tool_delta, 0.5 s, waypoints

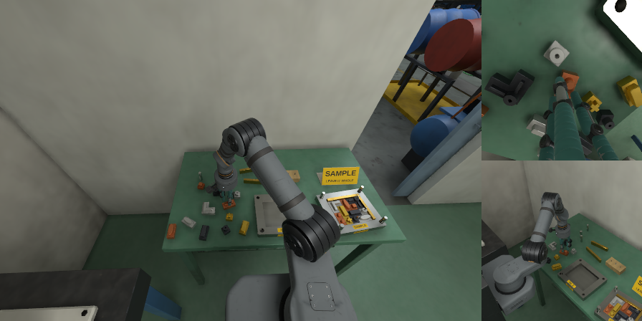R -64 829 532, 0 100 -1, 99 0 -15, 31. Base. Camera 1696, 0 72 70, 100 0 0

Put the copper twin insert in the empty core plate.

R500499510500500500500 B500500500
